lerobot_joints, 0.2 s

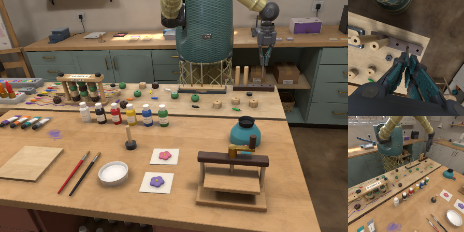R joints 132 -6 56 99 -46 -55 87, 586 254 1003, 1 0 -100, 16 99 0, 7. Torso joints 611. Base. Camera 1854 -112 1467, -86 -7 -51, -4 100 -7
{"j1.pos": 131.7, "j2.pos": -5.6, "j3.pos": 56.5, "j4.pos": 99.4, "j5.pos": -46.1, "j6.pos": -55.2, "j7.pos": 86.7, "grip.pos": 6, "t1.pos": 611.1, "forward.pos": 0.0, "left.pos": 0.0, "turn_left.pos": 0.0}

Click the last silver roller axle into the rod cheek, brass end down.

{"j1.pos": 134.3, "j2.pos": -2.2, "j3.pos": 58.6, "j4.pos": 100.0, "j5.pos": -44.3, "j6.pos": -59.1, "j7.pos": 85.1, "grip.pos": 0, "t1.pos": 611.0, "forward.pos": 0.2, "left.pos": 0.0, "turn_left.pos": 0.0}
